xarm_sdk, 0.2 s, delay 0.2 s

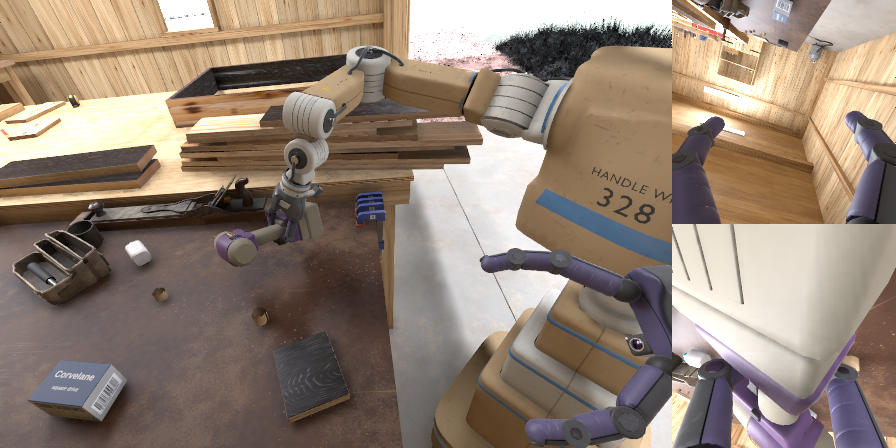R 409 -607 111, 30 -34 -89, 12 94 -32, 0, tips 0 -8 143, 0 3 143. L 476 -80 341, 66 -73 -15, 65 67 -36, 115, tips 0 66 146, 0 -66 147. Camera 675 -57 596, -50 -61 -62, -72 69 -10
right.set_servo_cartesian([409.2, -606.8, 110.9, -160.2, 18.6, 179.5])
right.set_gripper_position(0)
right.move_thumb(0.0, -7.9, 142.8)
right.move_index(0.0, 3.0, 142.8)
left.set_servo_cartesian([476.4, -80.1, 340.9, -113.1, 66.9, -159.3])
left.set_gripper_position(778)
left.move_thumb(0.0, 66.4, 145.9)
left.move_index(0.0, -65.7, 146.7)

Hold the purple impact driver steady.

right.set_servo_cartesian([386.1, -665.5, 72.5, -146.8, 11.6, 194.7])
right.move_thumb(0.0, 12.4, 130.9)
right.move_index(0.0, -26.5, 122.4)
left.set_servo_cartesian([476.4, -79.8, 341.0, -113.1, 66.9, -159.3])
left.set_gripper_position(782)
left.move_thumb(0.0, 66.7, 145.9)
left.move_index(0.0, -66.2, 146.4)
